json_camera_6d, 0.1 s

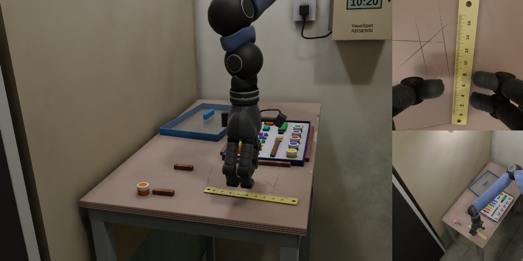R 111 108 903, 6 94 32, -37 32 -87, 32, tips 0 -28 159, 15 27 160, -15 27 160. Base. Camera 437, -5 -94 -32
{"arm": {"position": [0.111, 0.108, 0.903], "rotation": [0.929, 0.067, -0.365, -0.366, 0.321, -0.873], "gripper": 0.032, "thumb": [0.000, -0.028, 0.159], "index": [0.015, 0.027, 0.160], "middle": [-0.015, 0.027, 0.160]}, "base": [0.000, 0.000, 0.000]}

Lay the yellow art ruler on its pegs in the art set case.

{"arm": {"position": [0.109, 0.114, 0.895], "rotation": [0.929, 0.067, -0.363, -0.365, 0.320, -0.874], "gripper": 0.032, "thumb": [0.000, -0.029, 0.159], "index": [0.015, 0.026, 0.160], "middle": [-0.015, 0.026, 0.160]}, "base": [0.000, 0.000, 0.001]}
